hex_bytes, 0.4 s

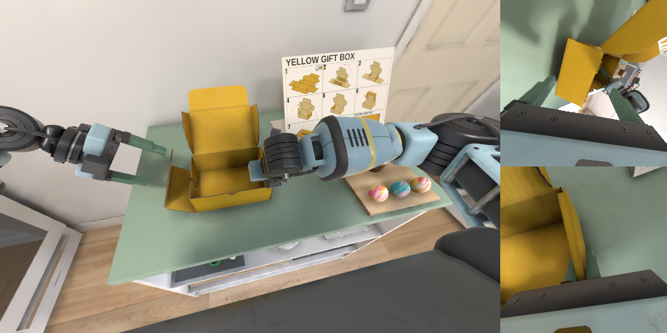R 45 430 318, -9 90 42, 99 1 17, 10. L -240 317 266, 72 67 19, 63 -74 23, 103. Base. Head -12 50. Camera 453, 0 77 64, 100 0 0

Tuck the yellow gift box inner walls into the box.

800800800800800800EBE7DC79D97B761789901106800800800800800
